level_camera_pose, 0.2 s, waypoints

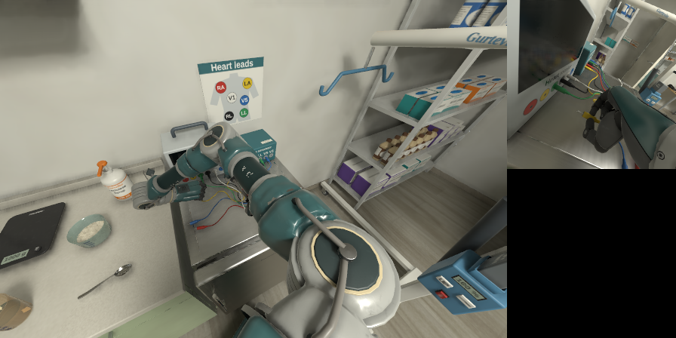R -230 585 441, 15 94 32, 87 -28 41, 0, tips 19 35 106, 19 54 108, 6 45 63, -10 43 56, -22 42 51. Base. Head -53 44. Camera 1471, 0 70 71, 100 0 0
R443646360515594532587472541000t500500500i500500500m500500500r500500500l500500500 B500500500 E500500

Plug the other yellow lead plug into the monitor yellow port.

R436646375515594532587472541000t501519488i504480485l501500500
